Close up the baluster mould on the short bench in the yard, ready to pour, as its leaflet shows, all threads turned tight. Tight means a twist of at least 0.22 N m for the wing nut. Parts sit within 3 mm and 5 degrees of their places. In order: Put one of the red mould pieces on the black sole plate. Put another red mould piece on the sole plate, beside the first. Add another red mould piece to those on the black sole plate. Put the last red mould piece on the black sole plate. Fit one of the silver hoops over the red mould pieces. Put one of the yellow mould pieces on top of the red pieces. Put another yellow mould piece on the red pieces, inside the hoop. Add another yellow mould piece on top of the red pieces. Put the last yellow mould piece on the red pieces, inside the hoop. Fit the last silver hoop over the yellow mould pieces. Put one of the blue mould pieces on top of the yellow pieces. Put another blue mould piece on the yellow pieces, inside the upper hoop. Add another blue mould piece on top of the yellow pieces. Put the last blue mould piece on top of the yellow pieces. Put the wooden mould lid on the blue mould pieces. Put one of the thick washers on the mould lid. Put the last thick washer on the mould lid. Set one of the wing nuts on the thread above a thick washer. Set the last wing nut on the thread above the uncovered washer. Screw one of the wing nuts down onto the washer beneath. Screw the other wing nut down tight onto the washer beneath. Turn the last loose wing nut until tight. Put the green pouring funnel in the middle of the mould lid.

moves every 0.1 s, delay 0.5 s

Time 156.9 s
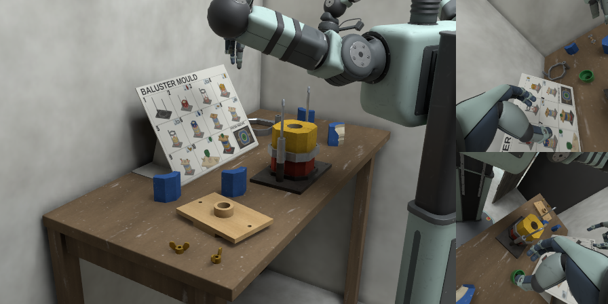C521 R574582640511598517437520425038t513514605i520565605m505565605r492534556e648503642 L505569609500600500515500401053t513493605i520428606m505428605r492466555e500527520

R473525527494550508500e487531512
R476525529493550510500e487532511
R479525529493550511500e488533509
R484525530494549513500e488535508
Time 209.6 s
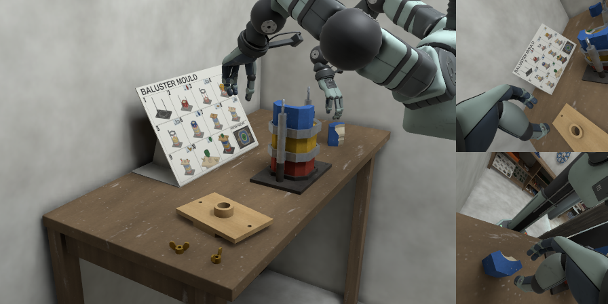C521 R589621660499600505538506408041t513512604i520566605m505566605r492534555e613525638 L506570523500600500562500421040t513487605i520434606m506434606r492466555e546527442

hold
hold
R499510499500499500500
R497520498500498499500
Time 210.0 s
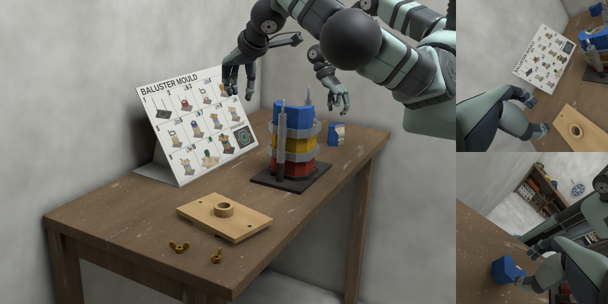C521 R593619664500600500563500422041t513512604i520566605m505566605r492534555e608527636 L506570523500600500562500421040t513487605i520434606m506434606r492466555e546527442

R497526498500498499500e492526504
R498526499t500502500i500498500m500499500e494527505
R500523499i500499500m500500501e496523504
R501518499t500509499i500496500m500497500r500500499
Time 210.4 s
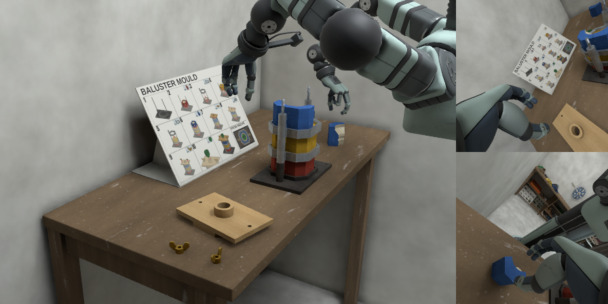C521 R594619664500600500564500424041t513512604i520566605m505566605r492534555e608527635 L506570523500600500562500421040t513487605i520434606m506434606r492466555e546527442

R501510500t500501500i500499500m500499500r500500501
Rt500503500i500496500m500496500
Rt500504500i500494500m500494500r500500501
R501500499t500508500i500490500m500490500
